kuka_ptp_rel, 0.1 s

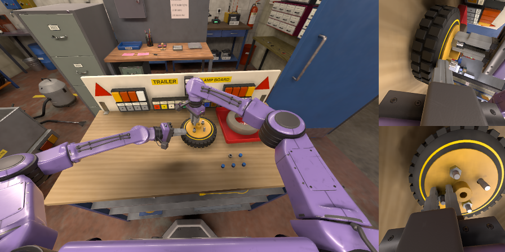R joints 95 9 83 58 -49 -106 136, 605 -37 73, 0 0 -100, -81 -59 0, 16. L joints 79 52 82 108 -50 -13 42, 540 23 67, 37 -85 -36, 15 -33 93, 0. Torso joints 734. Base. Head -1 48. Camera 126 -2 569, 67 -1 -74, -1 -100 0

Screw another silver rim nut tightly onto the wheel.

R: PTP_REL {A1 0.03, A2 0.05, A3 -0.03, A4 0.08, A5 0.04, A6 0.02, A7 0.14}
R: GRIP(31.0)
L: GRIP(0.1)
